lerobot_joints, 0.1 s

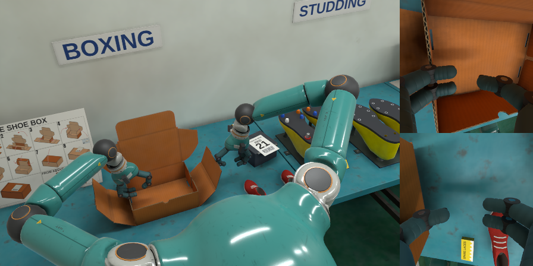R joints 130 83 -115 118 -79 53 -28, 477 -229 91, 14 17 -97, -10 -98 -19, 39, tips 0 -29 130, 12 27 131, -12 27 131. L joints 93 61 -63 98 -84 74 -41, 530 107 78, 3 -33 -94, -14 -93 33, 24, tips 0 21 130, 12 -19 131, -12 -20 131. Torso joints 412. Base. Camera -354 250 949, 74 -32 -59, -44 -90 -6
{"right_j1.pos": 130.4, "right_j2.pos": 82.8, "right_j3.pos": -114.9, "right_j4.pos": 118.1, "right_j5.pos": -78.6, "right_j6.pos": 53.4, "right_j7.pos": -28.5, "right_grip.pos": 31, "right_thumb_x.pos": 0.0, "right_thumb_y.pos": -29.1, "right_thumb_z.pos": 130.3, "right_index_x.pos": 11.5, "right_index_y.pos": 27.4, "right_index_z.pos": 131.1, "right_middle_x.pos": -11.5, "right_middle_y.pos": 27.3, "right_middle_z.pos": 130.9, "left_j1.pos": 92.9, "left_j2.pos": 60.7, "left_j3.pos": -63.4, "left_j4.pos": 98.4, "left_j5.pos": -84.4, "left_j6.pos": 73.8, "left_j7.pos": -40.8, "left_grip.pos": 19, "left_thumb_x.pos": 0.0, "left_thumb_y.pos": 21.3, "left_thumb_z.pos": 129.5, "left_index_x.pos": 11.5, "left_index_y.pos": -19.4, "left_index_z.pos": 130.6, "left_middle_x.pos": -11.5, "left_middle_y.pos": -19.5, "left_middle_z.pos": 130.7, "t1.pos": 412.2, "forward.pos": 0.0, "left.pos": 0.0, "turn_left.pos": 0.0}

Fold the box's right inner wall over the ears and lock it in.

{"right_j1.pos": 130.1, "right_j2.pos": 81.2, "right_j3.pos": -112.3, "right_j4.pos": 117.6, "right_j5.pos": -75.4, "right_j6.pos": 50.6, "right_j7.pos": -28.5, "right_grip.pos": 39, "right_thumb_x.pos": 0.0, "right_thumb_y.pos": -34.1, "right_thumb_z.pos": 131.2, "right_index_x.pos": 11.5, "right_index_y.pos": 32.7, "right_index_z.pos": 131.5, "right_middle_x.pos": -11.5, "right_middle_y.pos": 32.4, "right_middle_z.pos": 131.4, "left_j1.pos": 92.1, "left_j2.pos": 60.6, "left_j3.pos": -63.4, "left_j4.pos": 97.9, "left_j5.pos": -84.1, "left_j6.pos": 73.2, "left_j7.pos": -41.7, "left_grip.pos": 20, "left_thumb_x.pos": 0.0, "left_thumb_y.pos": 21.2, "left_thumb_z.pos": 128.9, "left_index_x.pos": 11.5, "left_index_y.pos": -21.8, "left_index_z.pos": 131.6, "left_middle_x.pos": -11.5, "left_middle_y.pos": -20.8, "left_middle_z.pos": 131.1, "t1.pos": 411.9, "forward.pos": 0.0, "left.pos": 0.0, "turn_left.pos": 0.0}
